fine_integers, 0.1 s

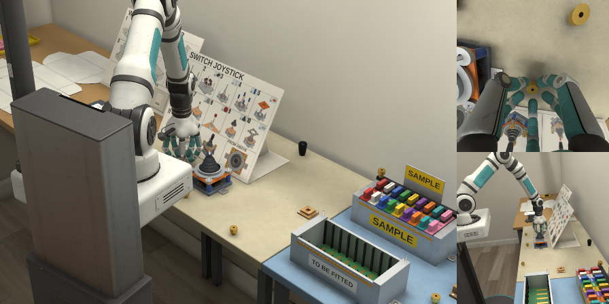R 514 218 835, 0 0 -100, 79 62 0, 33, tips 0 -24 147, 24 -7 147, 14 20 146, -14 20 147, -23 -7 147. Base. Camera -980 -1042 2034, 69 50 -52, 59 -81 0
51410,21829,83513,-13750,-28230,-11,3304,0,-2443,14653,2370,-749,14650,1441,1996,14625,-1448,1978,14652,-2335,-731,14650,0,0,0

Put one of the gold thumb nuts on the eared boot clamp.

51405,21721,82297,-13757,-28227,-9,3167,0,-2343,14553,2170,-749,14550,1341,1896,14525,-1348,1778,14552,-2135,-732,14550,1,6,-1
